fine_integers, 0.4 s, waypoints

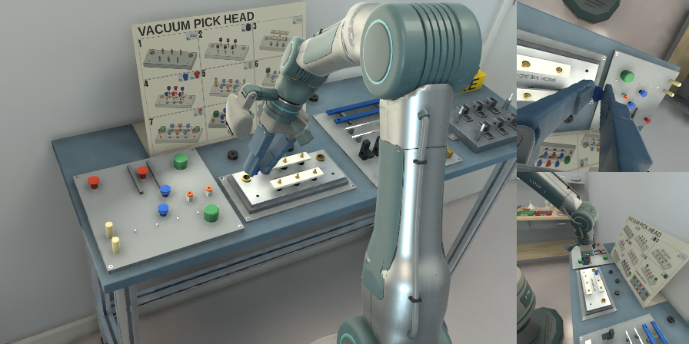R 512 -65 92, 3 33 -94, 6 94 33, 15. Camera -151 403 824, 60 -44 -67, -51 -86 11
51211,-6469,9185,927,30796,5279,1503

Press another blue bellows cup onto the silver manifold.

50051,-11909,7895,933,30833,5354,1252
